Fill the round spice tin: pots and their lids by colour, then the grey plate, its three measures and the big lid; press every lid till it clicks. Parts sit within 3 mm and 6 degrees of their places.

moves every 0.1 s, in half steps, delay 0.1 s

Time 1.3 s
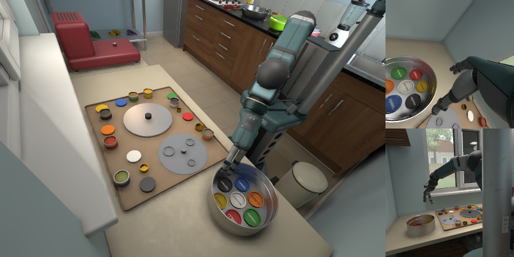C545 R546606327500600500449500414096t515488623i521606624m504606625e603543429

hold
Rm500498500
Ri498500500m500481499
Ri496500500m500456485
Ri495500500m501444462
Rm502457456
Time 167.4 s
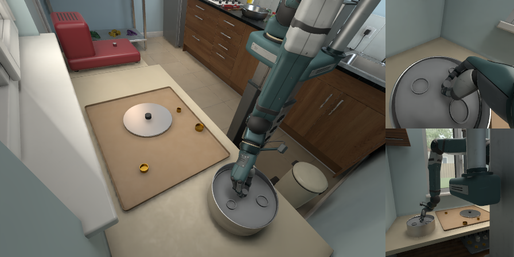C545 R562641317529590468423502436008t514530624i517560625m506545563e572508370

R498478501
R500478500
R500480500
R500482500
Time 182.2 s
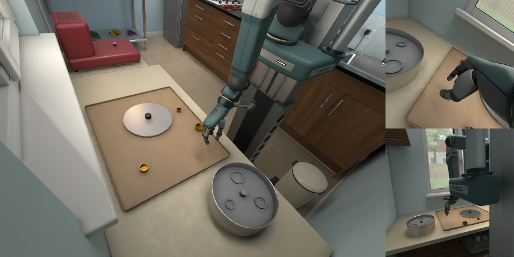C545 R537634368513597480414501450017t515524624i515570625m506543574e548495390

R446506606510520505500
R446504606510520505500
R445504604510520505500
R446504606510520505500
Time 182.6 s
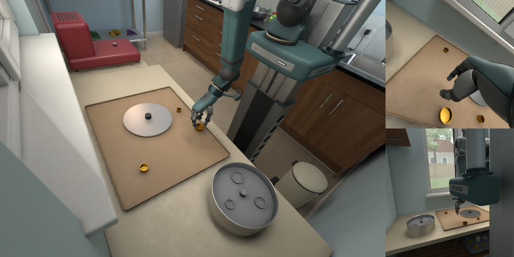C545 R526635389507599486408501462017t515524624i515570625m506543574e536496403

R446504606510520505500
R446504606510520505500
R446506606510520505500
R446512606511520502500
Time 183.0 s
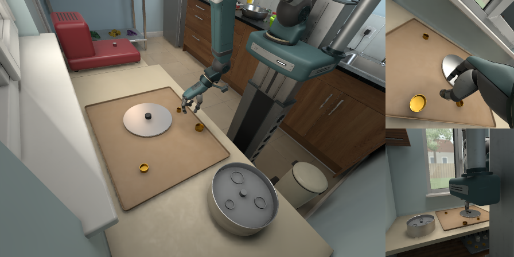C545 R515636410502600492403500475017t515524624i515570625m506543574e528496420

R449518602511518502500
R460532581509514501500
R473542555505508502500
R487532528503504501500
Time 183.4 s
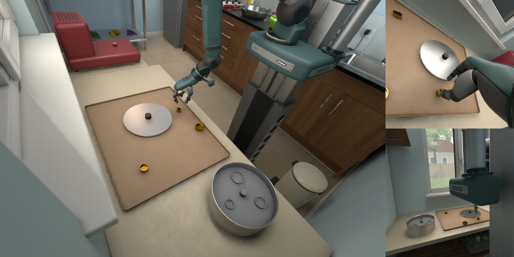C545 R505640429501600498401501488017t515524624i515570625m506543574e522500435

hold
R500500504
hold
hold
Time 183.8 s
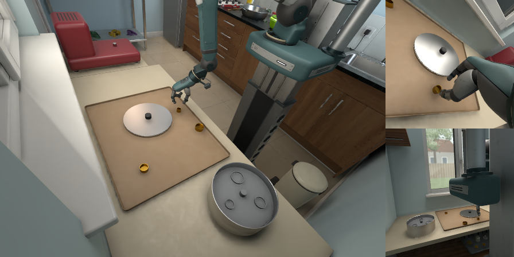C545 R504644433500600500401500490017t515524624i515570625m506543574e520504438

hold
R500520500
R502542499
R501550497
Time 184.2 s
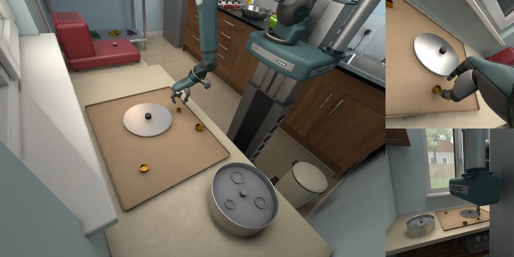C545 R503645433500600500401500490017t515524624i515570625m506543574e520505438

R499544498
R500532500
R501520502
R500508500
